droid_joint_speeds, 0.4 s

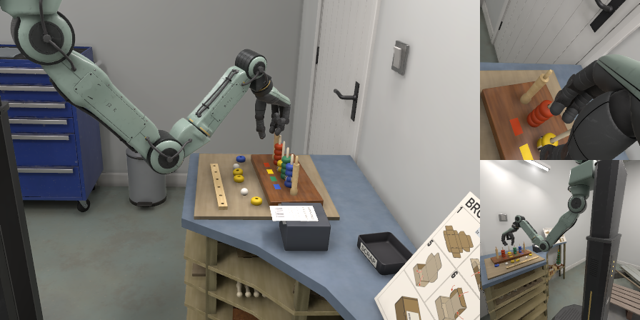R joints -23 34 102 11 -100 -12, 641 299 993, 0 0 -100, 76 65 0, 41, tips 19 26 148, 31 86 150, 8 86 150, -13 48 79. Torso joints 607. Base. Camera 391 -1043 1474, 11 91 -39, 99 -10 4

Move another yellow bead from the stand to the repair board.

[0.11, 0.18, -0.38, 0.06, 0.18, -0.12, 0.65, 0.000, 0.000, 0.000, 0.000, 0.000, 0.000, 0.000, 0.000, 0.000, 0.000, 0.000, 0.000, 0.000, 0.000, 0.000, 0.000]
